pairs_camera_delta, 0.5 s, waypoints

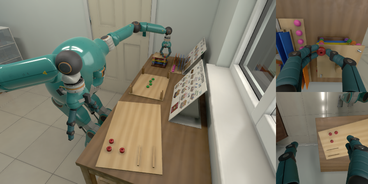R -204 109 562, -3 82 57, 31 -54 78, 126, tips 0 -75 146, 12 74 147, -12 74 147. L 268 -357 1476, -2 82 57, -94 -21 28, 17, tips 0 18 145, 12 -16 146, -12 -17 146. Base. Camera 666, 3 -82 -57

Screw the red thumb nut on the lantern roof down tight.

R: position x=+0 y=+0 z=+0 | L: position x=+1 y=-1 z=+2 rotation rx=-1.2 ry=+52.1 rz=+35.9 grip=-17 thumb thumb_x=+0 thumb_y=-11 thumb_z=-4 index index_x=+0 index_y=+8 index_z=-3 middle middle_x=+0 middle_y=+9 middle_z=-3 | base forward=+0 left=+0 turn_left=+0.0
